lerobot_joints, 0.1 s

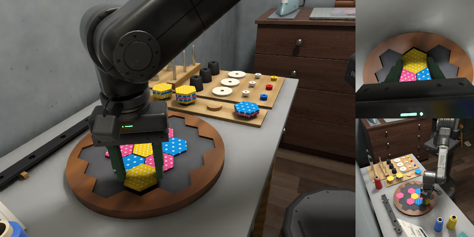R joints -31 69 50 0 61 114, 672 294 44, 0 0 -100, 99 13 0, 54. Torso joints 508. Camera 556 608 334, 12 -85 -51, -99 -10 -7
{"j1.pos": -31.2, "j2.pos": 69.2, "j3.pos": 50.0, "j4.pos": 0.0, "j5.pos": 60.8, "j6.pos": 113.9, "grip.pos": 49, "t1.pos": 507.9}

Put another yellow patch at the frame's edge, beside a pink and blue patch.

{"j1.pos": -31.2, "j2.pos": 69.5, "j3.pos": 50.1, "j4.pos": 0.0, "j5.pos": 60.3, "j6.pos": 113.9, "grip.pos": 45, "t1.pos": 507.8}
